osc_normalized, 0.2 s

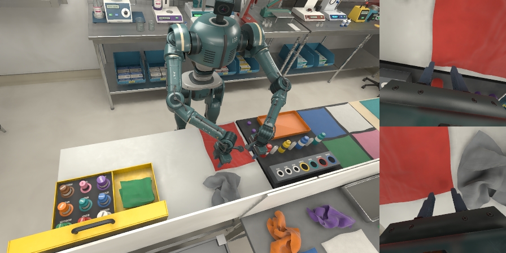R 545 -97 48, -1 -1 -100, 100 -1 -1, 40. L 546 118 49, -1 8 -100, -100 3 1, 40. Base. Camera 950 -508 961, -57 28 -77, 30 94 13

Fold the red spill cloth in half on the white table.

[0.000, -0.001, -0.067, 0.000, 0.000, 0.000, 0.27, 0.003, 0.008, -0.060, 0.000, 0.000, 0.000, 0.27, 0.000, 0.000, 0.000]
